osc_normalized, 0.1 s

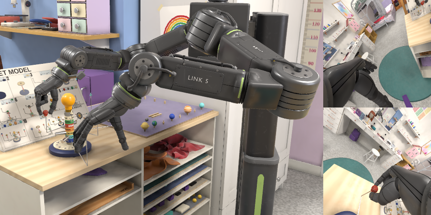R 589 99 170, 7 3 -100, 72 69 7, 10, tips 13 24 104, 12 56 106, 5 38 52, -8 36 47, -18 35 43. L 287 471 216, 0 0 -100, -99 -17 0, 81, tips 13 10 103, 18 -89 104, 3 -90 105, -11 -90 102, -24 -88 86. Base. Camera 57 1223 525, 13 -95 -27, -99 -14 2

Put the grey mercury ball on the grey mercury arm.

[0.000, -0.004, 0.032, 0.000, 0.000, 0.000, 0.65, -0.007, -0.030, 0.000, 0.000, 0.016, -0.006, 0.000, 0.013, 0.013, 0.000, 0.005, 0.014, 0.000, 0.000, 0.013, 0.000, 0.000, 0.000, 0.000, 0.000, 0.000, -1.00, 0.000, 0.000, 0.000, 0.000, 0.000, 0.000, 0.000, 0.000, 0.000, 0.000, 0.000, 0.000, 0.000, 0.000, 0.000, 0.000, 0.000, 0.000]
